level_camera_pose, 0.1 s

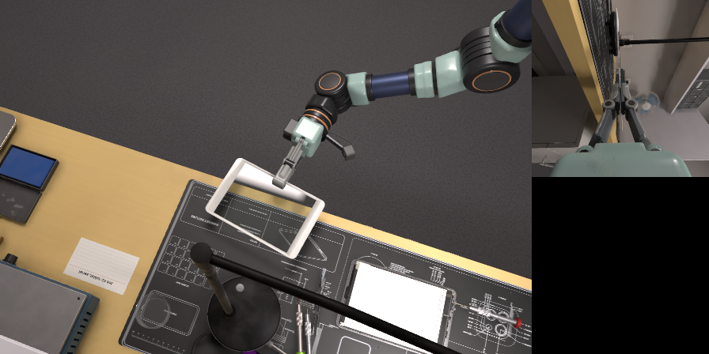R 30 922 379, -50 0 -87, 0 -100 0, 0. Base. Camera 962, 0 92 39, 100 0 0
R507731345450500413500400500000 B500500500

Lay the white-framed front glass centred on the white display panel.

R508731345450500413500400500000 B500559501
